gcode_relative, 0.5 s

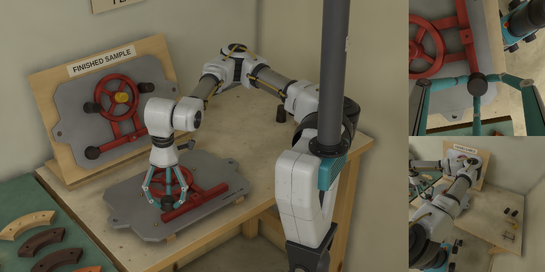R 423 38 100, -1 0 -100, -47 88 1, 37, tips 0 -24 199, 22 13 199, -22 13 199. Base. Camera -320 1039 1141, 44 -71 -55, -86 -51 -2

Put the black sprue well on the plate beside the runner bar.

G91 G1 X9.7 Y19.6 Z-16.8 A0.3 B-0.4 C0.7 S22.2
M100 (thumb) 0.0 -1.2 1.1
M100 (middle) 1.0 -0.4 -1.1
